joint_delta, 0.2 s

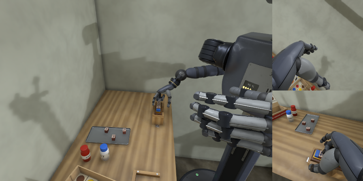R joints -66 -2 52 131 80 -41 0, 159 -425 143, 40 38 -84, 70 -72 1, 48, tips 15 10 125, 11 101 122, 6 43 74, -10 40 66, -22 39 60. L joints 47 13 -7 116 63 -69 66, 535 33 589, -2 -99 -15, -98 5 -21, 96, tips 15 12 123, 21 -106 124, 4 -106 125, -13 -107 122, -28 -104 102. Torso joints 807. Base. Camera 786 127 737, -52 -68 -51, -79 61 -1

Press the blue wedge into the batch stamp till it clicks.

R522517583524507421560493t500500500i504484503m500500500r500500500l500500500 L499499498499497501499500 B500500500
